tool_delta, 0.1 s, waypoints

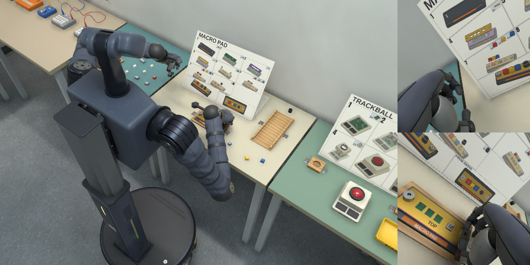R 98 1217 999, 1 100 -1, 59 0 81, 8, tips 17 30 108, 18 63 108, 6 44 65, -10 41 58, -22 41 53. L -128 1123 1275, 0 100 0, -47 1 -88, 17, tips 17 -24 106, 17 -70 108, 6 -43 74, -10 -40 66, -21 -39 59. Base. Camera 1236, -1 78 62, 100 1 0

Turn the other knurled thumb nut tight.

R503502499499501417501t500500499i499500500m500500505r500500502l500500502 L500500500500499500500t500500500i500499500m500500500r501501499l500500500 B500500500
